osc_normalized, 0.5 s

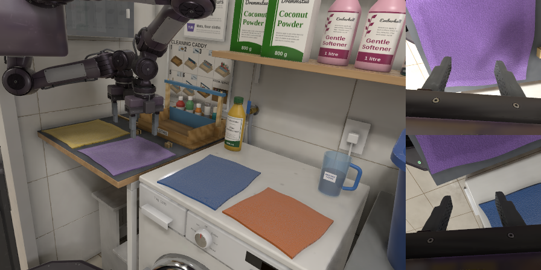R 325 -164 993, 0 0 -100, 100 -4 0, 62. L 334 7 993, 0 0 -100, 100 -4 0, 62. Base. Camera -72 -949 1321, 59 73 -35, 79 -61 8

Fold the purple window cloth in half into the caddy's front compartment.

[-0.003, 0.001, 0.001, 0.000, 0.000, 0.000, -0.13, -0.003, 0.001, 0.001, 0.000, 0.000, 0.000, -0.13, 0.025, 0.007, 0.331]
